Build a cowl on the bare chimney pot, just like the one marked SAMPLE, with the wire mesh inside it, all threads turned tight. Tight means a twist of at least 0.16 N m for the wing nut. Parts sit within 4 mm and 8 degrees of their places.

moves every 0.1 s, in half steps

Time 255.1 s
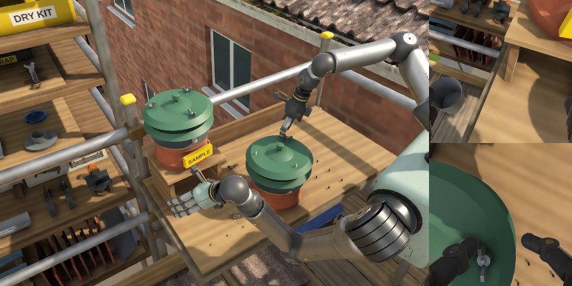C539 R562698515476597504549509586042t500468645i523601631m500529647r477601631e654620522 L475702436443564552567500574126t500576645i523426646m500426647r477426646e558738410

R538500529500512494500
R547498510498512493500t500501500
R548498490497514495500
R539496471497512495500t500502500
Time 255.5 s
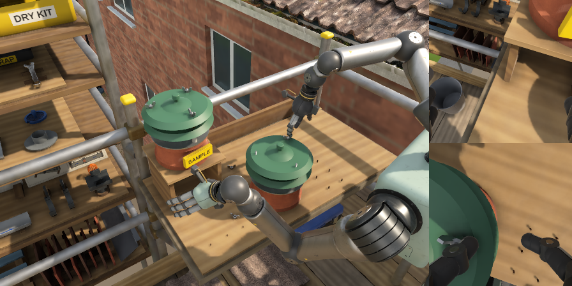C539 R572699518481598505559508580042t500469645i523601631m500529647r477601631e659620524 L475702437443564552567500574126t500576645i523426646m500426647r477426646e558738410

R522498456498512493500e495478486
R503500451498512493500e478470475
R481498456498512493500e459482475
R466498470498512493500e446496477
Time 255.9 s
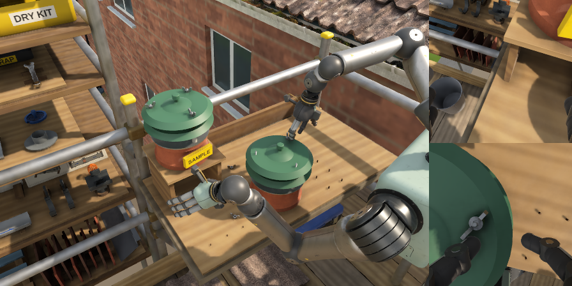C539 R572698510485599505566506575040t500471645i523601631m500529647r477601631e655616520 L475701436443564552567500574126t500576645i523426646m500426647r477426646e558738410

R458500493498514493500e444500479
R461500513497514495500e451502481
R476498529497512495500e464504486
R494498540497512495500t500499501e483496487
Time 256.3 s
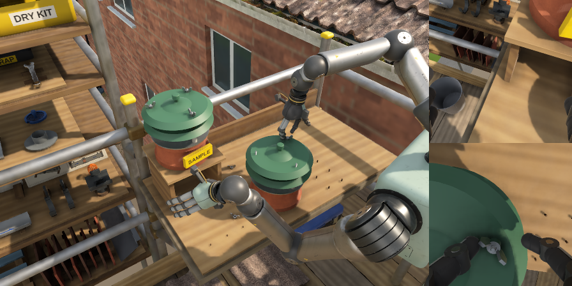C539 R564698512491600503574505567041t500470645i523601631m500529647r477601631e645616516 L475702436443564552567500574126t500576645i523426646m500426647r477426646e558738410

R516498541497514495500e500488492
R533496532497512495500t500499500e515492500
R546498512497512495500
R550498492497514495500t500501499
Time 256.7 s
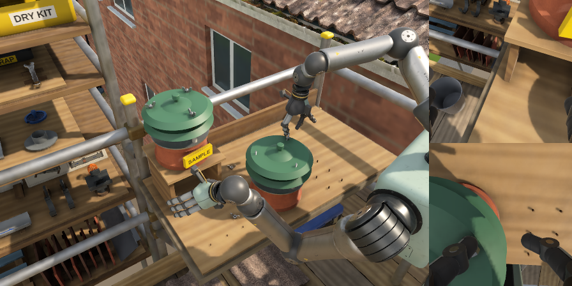C539 R571698517495600502580503559044t500467645i523601631m500529647r477601631e648614516 L475702436443564552567500574126t500576645i523426646m500426647r477426646e558738410

R540498473498514493500
R525498459498512493500t500502499e499486489
R503498449498510493500t500502500e481480476
R483498454497508495500e467488475
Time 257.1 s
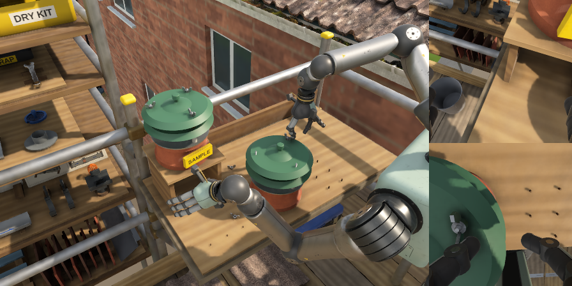C539 R574698509499600500586500552040t500470645i523601631m500529647r477601631e650611514 L475701436443564552567500574126t500576645i523426646m500426647r477426646e558738410

R466500472499506498500
R460500496
R465500516t500498500
R475496522
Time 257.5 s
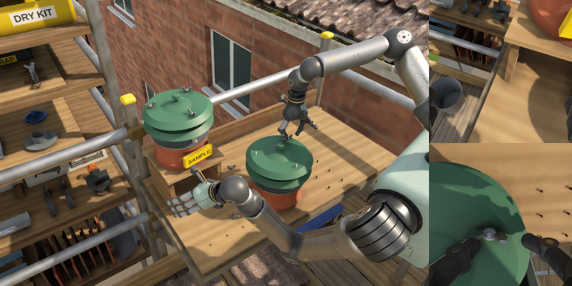C539 R566698509500600500586500550040t500471645i523601631m500529647r477601631e642611510 L475702436443564552567500574126t500576645i523426646m500426647r477426646e558738410

R489488510
R497482497t500502500i500502498m500498500r500502498
R502482494t500500501m500494500
R503486497t500499500m500491500
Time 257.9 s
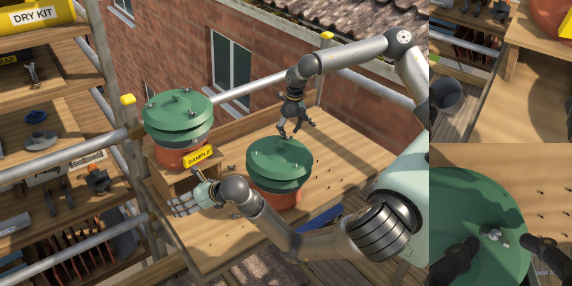C539 R565696509500600500587500550038t500471645i523600631m500527647r477600631e641610509 L475702436443564552567500574126t500576645i523426646m500426647r477426646e558738410

R501488498t500499500m500489500
R499490498t500503499m500498499
R497494495t500513497i500501499m500487495r500501499
R497496495t500502500i500503497m500498500r500503498
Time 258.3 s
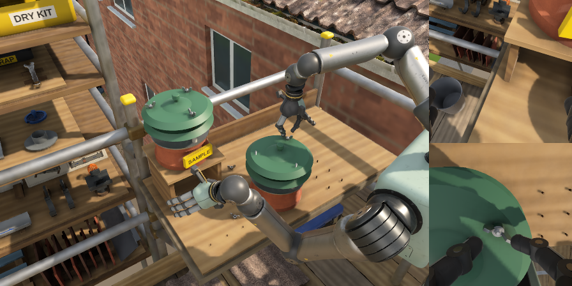C539 R564694509500600500586500550022t500475644i523599632m500515644r477600632e640610507 L475702436443564552567500574126t500576645i523426646m500426647r477426646e558738410

R497498495t500502501i500503497m500498502
R497500495t500503501m500501502
Rt500507501m500499501
Rt500505500
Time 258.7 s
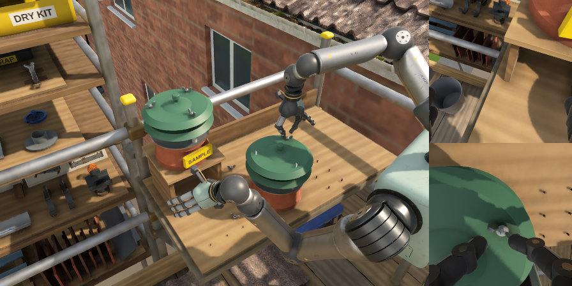C539 R563694508500600500587500550019t500479645i523599632m500515647r477602629e639610507 L475702436443564552567500574126t500576645i523426646m500426647r477426646e558738410

Rt500505500
Rt500504499i500503497m500493498
Rt500514495i500501499m500478490r500495504
Rt500501500i500504497m500501500r500501500
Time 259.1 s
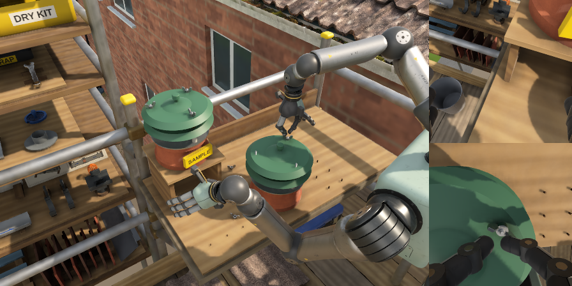C539 R563694508500600500587500550000t500486643i523598633m500503642r477601631e639610507 L475702436443564552567500574126t500576645i523426646m500426647r477426646e558738410

R504498499t500500501i500503498r500501499
Ri500504496
R504498499
Ri500503497
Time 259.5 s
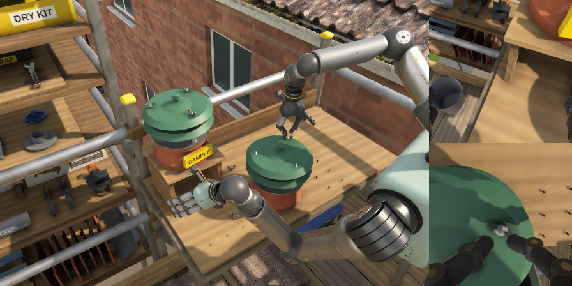C539 R564694508500600500587500550012t500484645i523599632m500514646r477603629e639610507 L475702436443564552567500574126t500576645i523426646m500426647r477426646e558738410

Ri500502498
hold
R502500501500490500500
R504502501500476500500
R504506501500470500500i500503498
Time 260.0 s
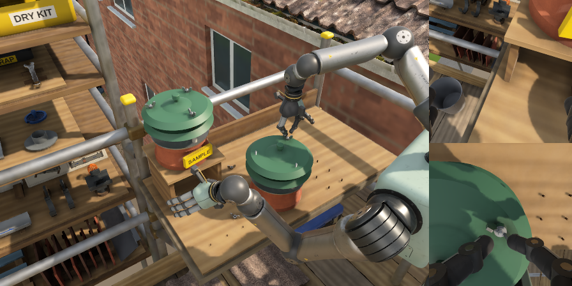C539 R564694508500600500580500560013t500484645i523598633m500514646r477603629e639609507 L475702436443564552567500574126t500576645i523426646m500426647r477426646e558738410

R504508501500470500500
R504514501500478500500i500504496
R504518501
R502514501499496502500
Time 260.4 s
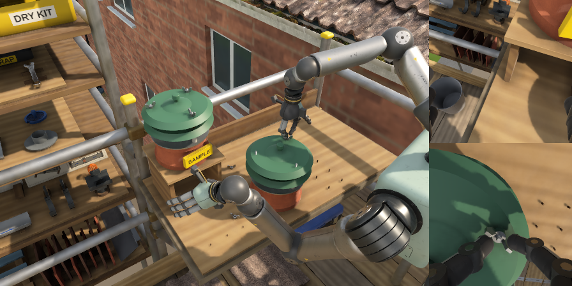C539 R564698509500600500572500569013t500484645i523602630m500514646r477603629e639610507 L475702436443564552567500574126t500576645i523426646m500426647r477426646e558738410

R502506501
hold
hold
R502498499500530500500
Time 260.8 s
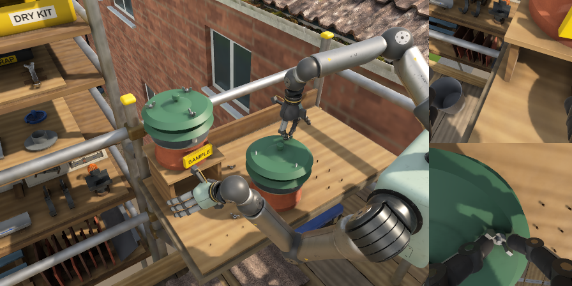C539 R564698509500600500573500568013t500484645i523602629m500514646r477603629e639611508 L475702436443564552567500574126t500576645i523426646m500426647r477426646e558738410

R502498501500560500500
R504498501500568500500
R504500501501570498500e494504500
R501500502501570498500e494496492
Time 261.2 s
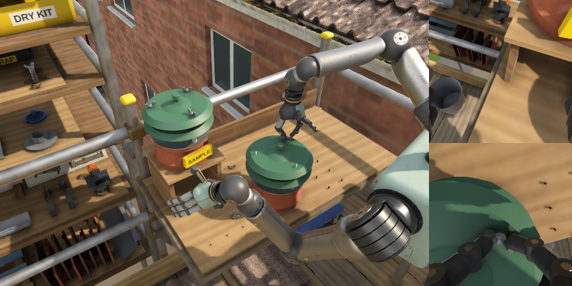C539 R564698508500600500595500530014t500483645i523602629m500515646r477603629e639612510 L475702436443564552567500574126t500576645i523426646m500426647r477426646e558738410

R501498502500570500500
R503500503500570500500e498504501
R503500503500570500500t500501500m500499500e497500497
R503498503501570498500
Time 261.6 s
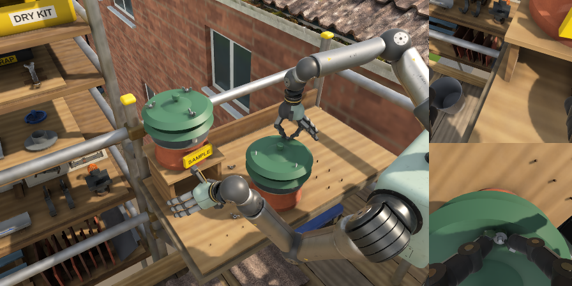C539 R564698508500600500596500473014t500483645i523602629m500516647r477603629e639612509 L475702436443564552567500574126t500576645i523426646m500426647r477426646e558738410

R503500503501570498500t500502500e496504501
R503500503500572500500m500498500e497498497
R505498503502572501500
R505500503500572500500t500501499m500497499e499500498
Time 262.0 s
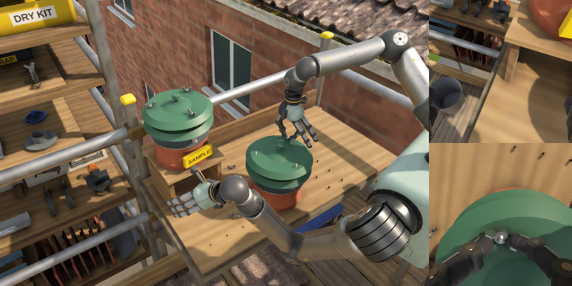C539 R564698508500600500570500429015t500484645i523602629m500516647r477603629e639613510 L475702436443564552567500574126t500576645i523426646m500426647r477426646e558738410

R505500503500572500500m500496499
R506500502501572498500e496504501
R506500502501568498500e497498497
R506500502500542500500m500495498
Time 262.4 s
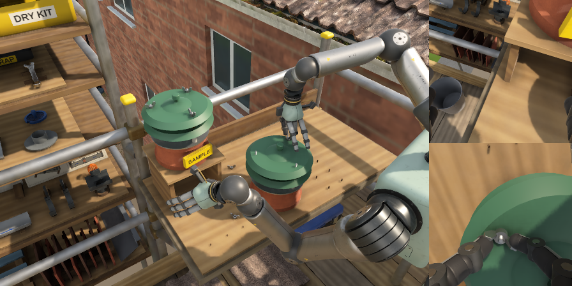C539 R564698508500600500533500405015t500483645i523602629m500517647r477603629e639612509 L475702436443564552567500574126t500576645i523426646m500426647r477426646e558738410

R506500502500516500500t500502499
Rm500494498
R504498501500498500500
hold
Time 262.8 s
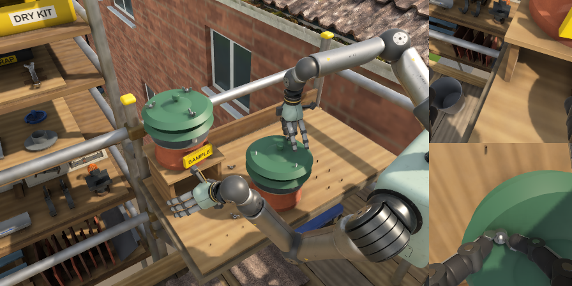C539 R564698508500600500528500404015t500483645i523602629m500516647r477603629e639612509 L475702436443564552567500574126t500576645i523426646m500426647r477426646e558738410

Rm500493498
hold
Rt500503500
R504498501500492500500t500499500m500497498
R504494501500472500500
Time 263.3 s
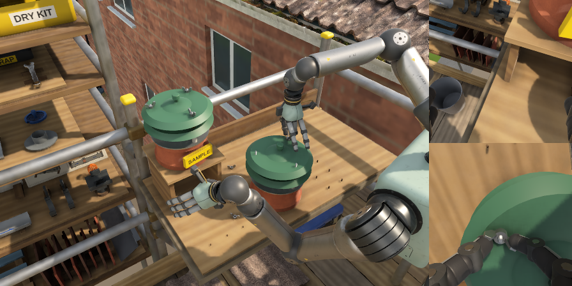C539 R564698508500600500534500406015t500483645i523602629m500516647r477603629e639612509 L475702436443564552567500574126t500576645i523426646m500426647r477426646e558738410

R504482501501466502500t500498499
R502458499499478502500t500498499m500498498
R491448502502482501500
R469460508504470501500t500499500m500503501
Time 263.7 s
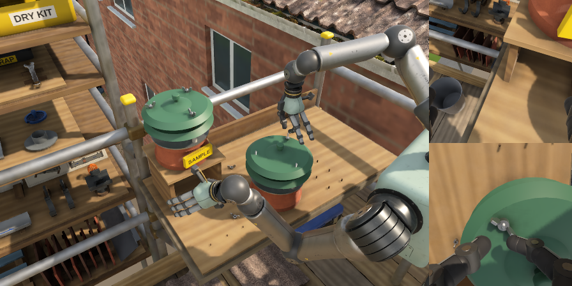C539 R562690509499600501551501414015t500481644i523602629m500514645r477603629e639608505 L475701436443564552567500574126t500576645i523426646m500426647r477426646e558738410

R448480515506458502500t500497501m500506502
R439494519506454502500
R439500521508452502500m500504501
R439500519508448502500
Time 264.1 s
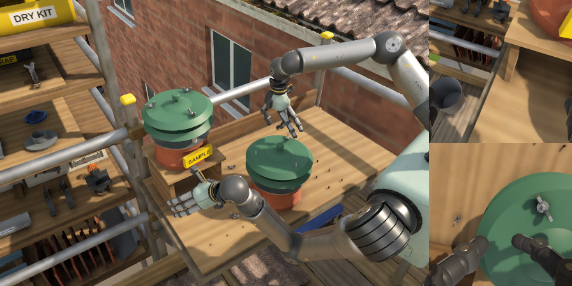C539 R549689514498600505578504437022t500479645i523602629m500519647r477603629e628608496 L475702436443564552567500574126t500576645i523426646m500426647r477426646e558738410

R441498520508448502500
R441498521508450502500
R443500520508450502500
R443506518507450504500
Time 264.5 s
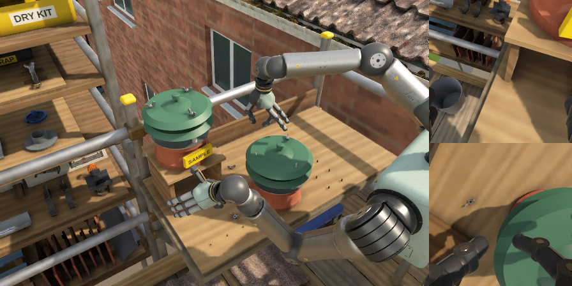C539 R535689518495600508596507472023t500479645i523602629m500520647r477603629e616613486 L475702436443564552567500574126t500576645i523426646m500426647r477426646e558738410

R450510518507450504500
R454512519507450504500e461544490
R459516516508450502500e460552494
R461524513508450502500e463558499
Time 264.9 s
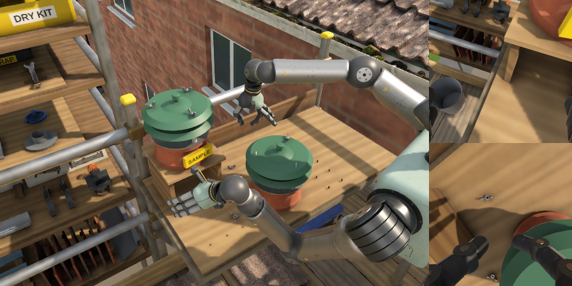C539 R524692522491599511599508509023t500479645i523602629m500520647r477603629e608622483 L475702436443564552567500574126t500576645i523426646m500426647r477426646e558738410

R466528512507450504500e467560501
R472532511507450504500e474554505
R477536510508450502500e481544507
R481540507508450502500
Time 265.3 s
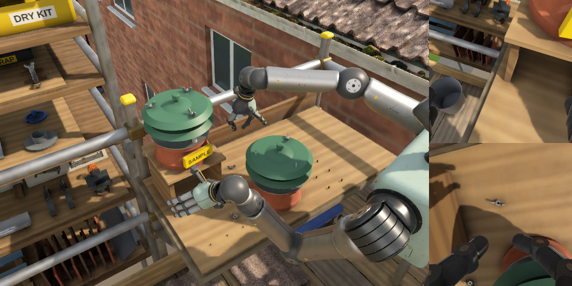C539 R517700524485598511589508546023t500479645i523602629m500520647r477603629e603632484 L475702436443564552567500574126t500576645i523426646m500426647r477426646e558738410

R486544507506448502500
R490548506506450502500
R493554502507450504500e502522525
R498558501507450504500e502528530
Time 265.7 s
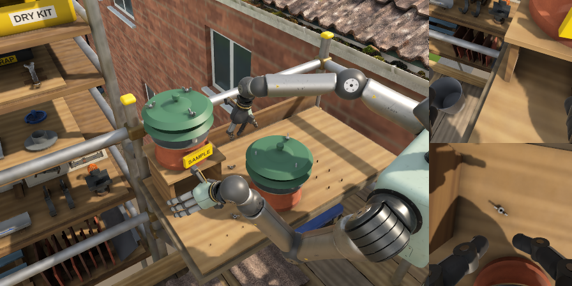C539 R514711525480598509565506576023t500479645i523602629m500520647r477603629e604635489 L475702436443564552567500574126t500576645i523426646m500426647r477426646e559738410

R502562501505450503500e502532530
R504564501506450502500e504536530
R504564501508450502500e503538528
R504566499508450502500e502542525
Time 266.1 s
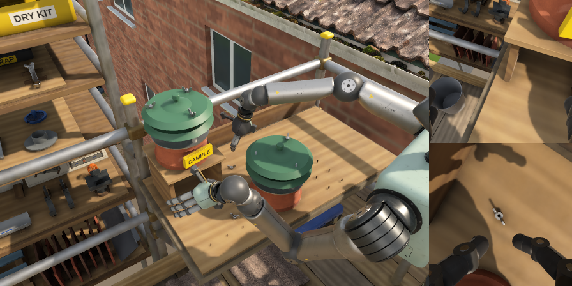C539 R514725526477597506532502595023t500479645i523602629m500520647r477603629e605641495 L475702436443564552567500574126t500576645i523426646m500426647r477426646e558738410

R504566499508450502500e500546523
R504566501506450502500e500540516
R504562499506452502500e499534512
R504554499506458502500
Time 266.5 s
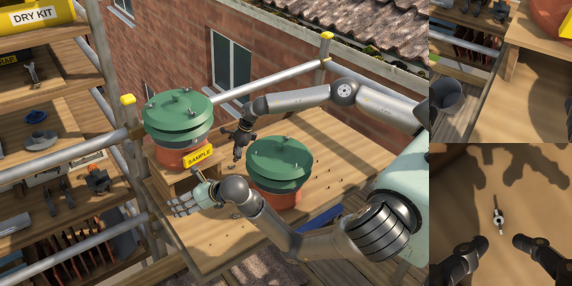C539 R514740525475597501496497600023t500479645i523602629m500520647r477603629e605648499 L475702436443564552567500574126t500576645i523426646m500426647r477426646e558738410

R504540499504468501500
R504518499501484502500
hold
R504496501
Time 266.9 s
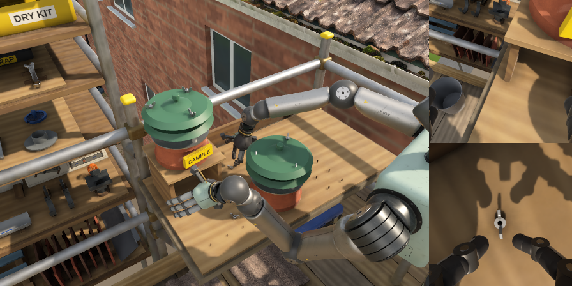C539 R514744526474597500485496599023t500479645i523602629m500520647r477603629e605651500 L475702436443564552567500574126t500576645i523426646m500426647r477426646e558738410

hold
R504506501t500501500m500499500
R503520503t500505499i500499502m500494498r500498502
R501530504t500502500i500501500m500499500r500500501
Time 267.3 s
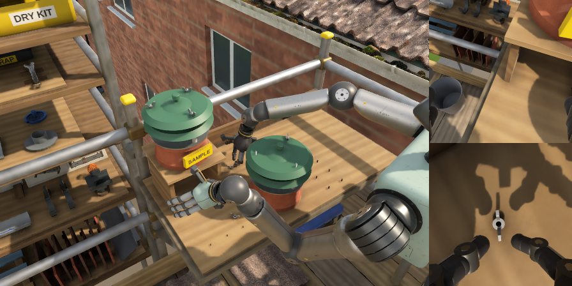C539 R514746526474597500486496599021t500480645i523603629m500518646r477602629e605653500 L475702436443564552567500574126t500576645i523426646m500426647r477426646e559738410

R501530502
R504522499t500504499i500499501m500496499r500499501
Rt500501500i500500499m500500501r500500499
Rt500501500m500498500r500501499
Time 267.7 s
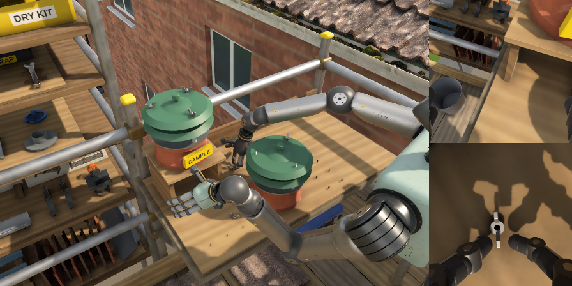C539 R514751526474597500486496599016t500482645i523602630m500516646r477600631e604656500 L475702436443564552567500574126t500576645i523426646m500426647r477426646e558738410

Rt500505499i500498501m500493498r500501499
Rt500502500i500502498m500498500r500503497
Rt500504500m500496500r500503497
Rt500504500m500498501
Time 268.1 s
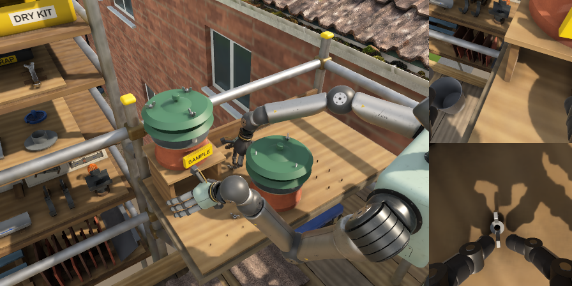C539 R514751526474597500486496599010t500485644i523599633m500513646r477599632e604656500 L475702436443564552567500574126t500576645i523426646m500426647r477426646e558738410

Rm500496501
Rt500504500m500496500
Rt500504500m500495500
Rm500495500
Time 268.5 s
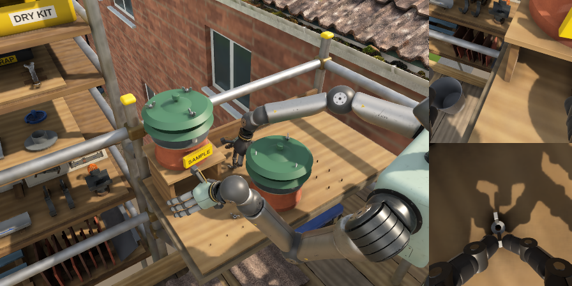C539 R514751526474597500486496599001t500489645i523599632m500509647r477599632e604656500 L475702436443564552567500574126t500576645i523426646m500426647r477426646e558738410

Rt500501500m500498499
Rt500504498i500502498m500492496r500502498
Rt500508496i500498501m500487493r500499501
Rt500509495i500495504m500485492r500495504
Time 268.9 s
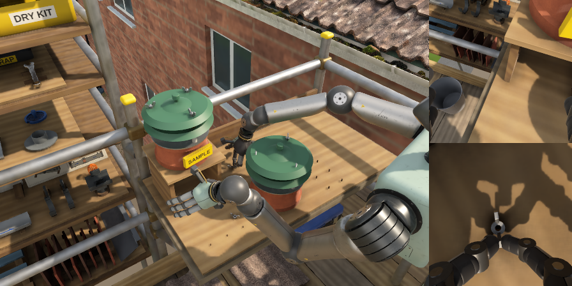C539 R514751526474597500486496599000t500490644i523596635m500507646r477598634e604656500 L475702436443564552567500574126t500576645i523426646m500426647r477426646e558738410

Rt500509496i500494504r500494505
Rt500509496i500496503m500485493r500494505
Ri500498502r500495504
Rr500496503
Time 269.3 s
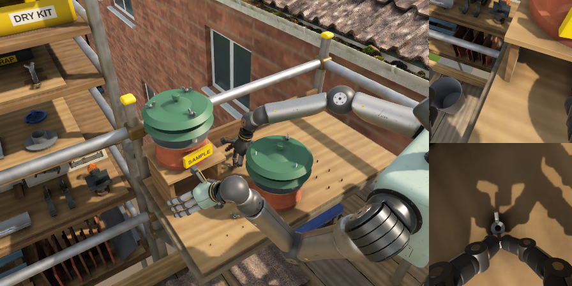C539 R514751526474597500486496599000t500491644i523589640m500507646r477591639e604656500 L475702436443564552567500574126t500576645i523426646m500426647r477426646e558738410

R502488499
R502466499i500499500
R504442501i500498501
R504426501500502500500i500497502
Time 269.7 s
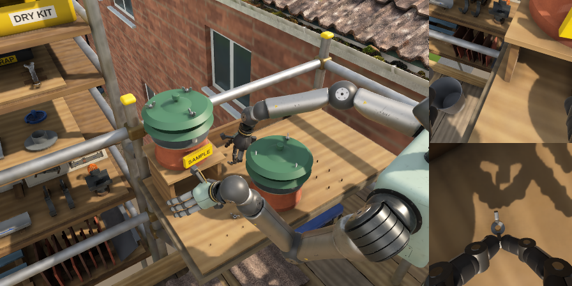C539 R514742526474597500486496599000t500491644i523588640m500507646r477590640e605652500 L475702436443564552567500574126t500576645i523426646m500426647r477426646e558738410

R504412499500506500500i500495503r500499500
R504402499500506500500
R504392501500508500500i500498501
R502388499500508500500i500499500r500496502
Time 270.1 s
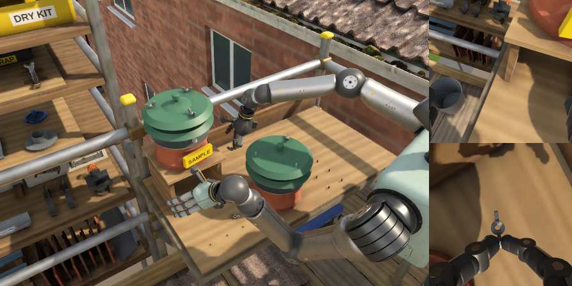C539 R514721526474596502491496600000t500491644i523584643m500507646r477588640e608640498 L475702436443564552567500574126t500576645i523426646m500426647r477426646e559738410

R505388497501506498500i500499500r500494503
R507390496501506498500i500498501r500494504
R513392489500508500500i500497502r500495503
R524398479500510500500
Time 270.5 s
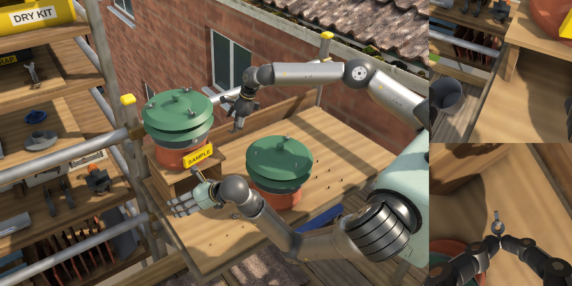C539 R515698525474597503497496600000t500491644i523582644m500507646r477582644e610628493 L475702436443564552567500574126t500576645i523426646m500426647r477426646e559738410

R536402466498510499500i500498501r500499500
R550416451498510499500i500500499e545438495
R561434440500510500500i500501499r500499500e556438507
R570452432500508500500i500499500r500498501
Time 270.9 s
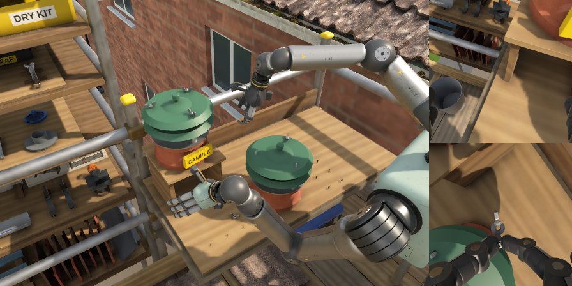C539 R526681514474596505504496600000t500491644i523581644m500507646r477580644e621613492 L475702436443564552567500574126t500576645i523426646m500426647r477426646e558738410

R573470426500508500500i500497501r500497501
R577484421498508499500
R577492421499508498500
R579498422499506498500
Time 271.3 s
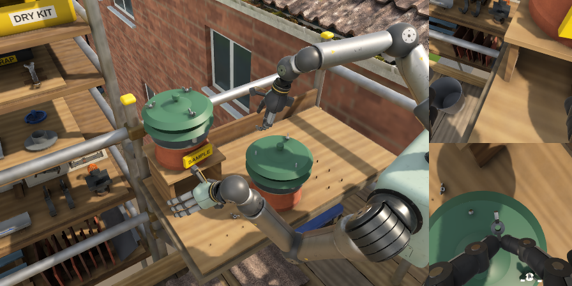C539 R542679497475597507510496599000t500491644i523578645m500507646r477578645e636603496 L475702436444564552567500574126t500576645i523426646m500426647r477426646e558738410

R577500421498506499500
R577500421498508499500
R579500422500508500500
R577504421501506498500
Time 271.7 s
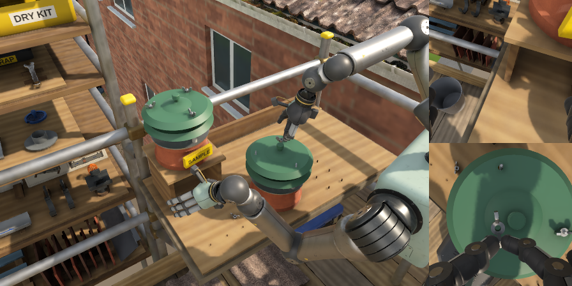C539 R558679480474596509516495599000t500491644i523578645m500507646r477578645e647599499 L475702436444564552567500574126t500576645i523426646m500426647r477426646e558738410

R577512421499508498500
R571526426498508499500e516494500
R557542443498508499500
R528554472499506498500
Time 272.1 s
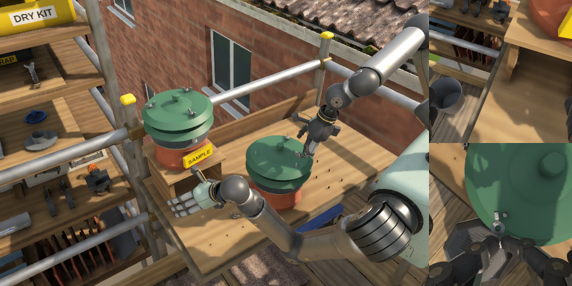C539 R570685467475596510521496598000t500491644i523578645m500507646r477578645e651597499 L475701436443564552567500574126t500576645i523426646m500426647r477426646e558738410

R508548492499504498500
R500526500
hold
hold
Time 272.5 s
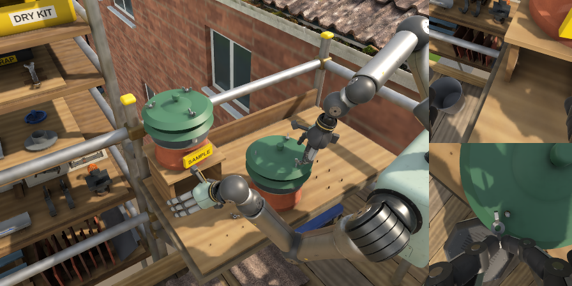C539 R571691466476597510523496597000t500491644i523578645m500507646r477578645e648600501 L475702436443564552567500574126t500576645i523426646m500426647r477426646e558738410

hold
hold
hold
hold
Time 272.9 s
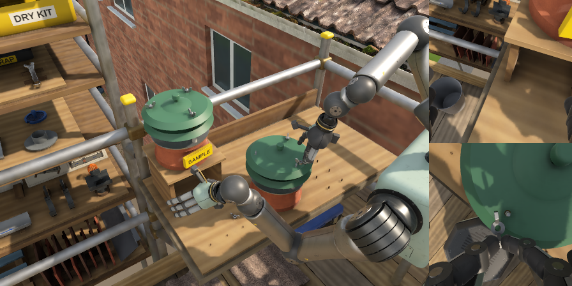C539 R571691466476597509523496597000t500491644i523578645m500507646r477578645e648600501 L475702436443564552567500574126t500576645i523426646m500426647r477426646e558738410

R502498501
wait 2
R498504508
R494510515
R493514517
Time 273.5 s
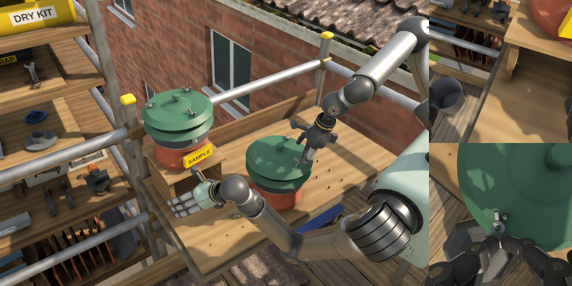C539 R570692468476597509523496597000t500491644i523578645m500507646r477578645e647600501 L475702436443564552567500574126t500576645i523426646m500426647r477426646e558738410

R496512515
R497506510
hold
hold
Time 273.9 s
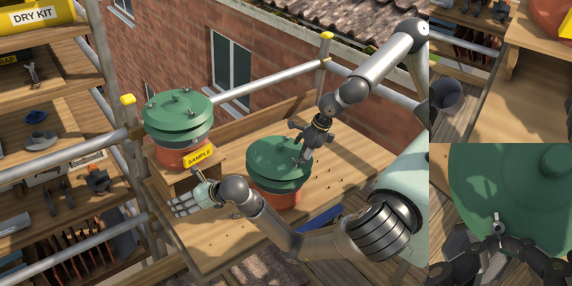C539 R569694470476597509523496597000t500491644i523578645m500507646r477578645e646602503 L475702436443564552567500574126t500576645i523426646m500426647r477426646e558738410

hold
hold
hold
R504502499499500504500
R506508500498500508500
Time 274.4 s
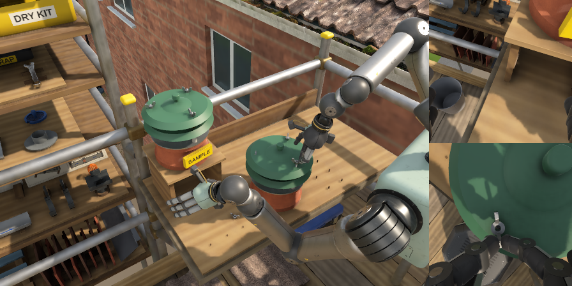C539 R569694470475596509523497597000t500491644i523578645m500507646r477578645e647602503 L475702436443564552567500574126t500576645i523426646m500426647r477426646e558738410

R506510500
R504510501
R502512499
R502512499
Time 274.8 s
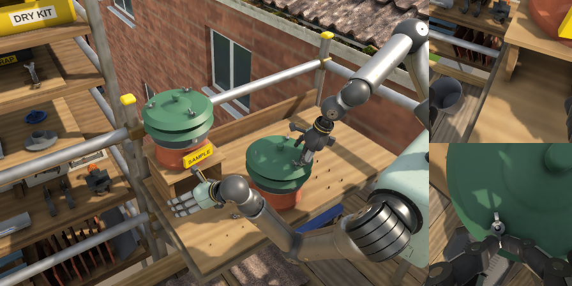C539 R569697470473596509523498597000t500491644i523578645m500507646r477578645e647603505 L475702436443564552567500574126t500576645i523426646m500426647r477426646e558738410

R502506499
hold
R504498501
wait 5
Rt500505498m500493497
Rt500501500m500499500
Rt500499500m500501500
hold
